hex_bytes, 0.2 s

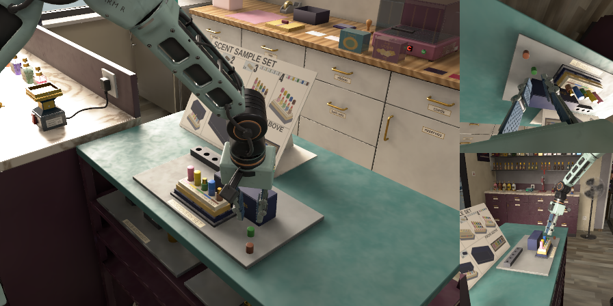R 46 566 736, 6 94 32, -98 0 19, 28. Camera 645, 0 50 87, 100 -1 0

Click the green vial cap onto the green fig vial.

83B7EE895800800800CBE
